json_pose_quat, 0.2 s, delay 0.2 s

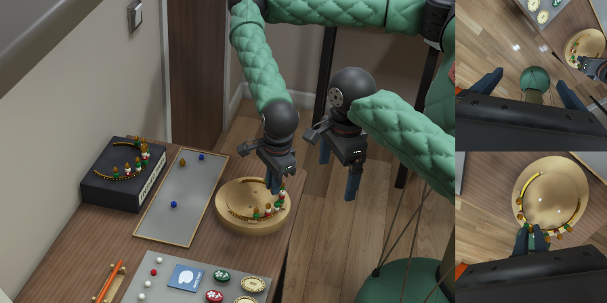R 647 -14 914, 0 0 -100, 17 -99 0, 12. L 608 207 1121, 0 0 -100, 0 -100 0, 110. Base. Camera 1145 1067 1948, -26 -74 -62, -95 31 3
{"right": {"position": [0.647, -0.014, 0.914], "rotation": [0.002, 0.997, 0.083, 0.001], "gripper": 0.012}, "left": {"position": [0.608, 0.207, 1.121], "rotation": [0.000, 1.000, 0.000, -0.001], "gripper": 0.110}, "base": [0.000, 0.000, 0.000]}

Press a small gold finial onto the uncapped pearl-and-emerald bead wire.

{"right": {"position": [0.636, 0.000, 0.910], "rotation": [0.002, 0.994, 0.105, 0.001], "gripper": 0.000}, "left": {"position": [0.608, 0.207, 1.120]}}
